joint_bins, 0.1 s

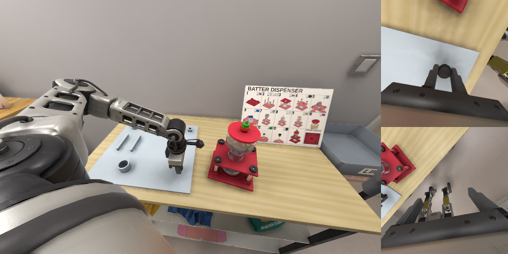R joints 117 48 -94 115 -67 97 -112, 365 -172 330, 0 0 -100, 0 -100 0, 110. L joints 80 72 -109 124 -110 68 0, 322 288 54, 0 0 -100, -84 -54 0, 30. Torso joints 467. Base. Head 39 39. Camera 107 54 531, 60 49 -63, 63 -78 0

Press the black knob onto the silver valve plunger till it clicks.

128 128 128 128 128 128 128 255 135 125 136 132 138 139 132 46 128 128 128 128 128 128
